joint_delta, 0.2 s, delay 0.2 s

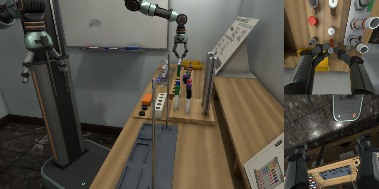R joints -32 2 134 1 -103 -89, 243 -241 998, 0 0 -100, 0 100 0, 126, tips 0 -75 146, 12 74 147, -12 74 147. L joints 18 41 45 41 -71 -10, 429 612 910, 3 1 -100, -94 -33 -3, 8, tips 0 13 146, 12 -13 147, -12 -10 147. Torso joints 930. Base. Camera 895 -613 1201, -49 77 -41, 85 53 -2

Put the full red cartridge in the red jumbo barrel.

R499500500500501500500 L489508526507487512492t500490495i500506497m500507497 B500500500
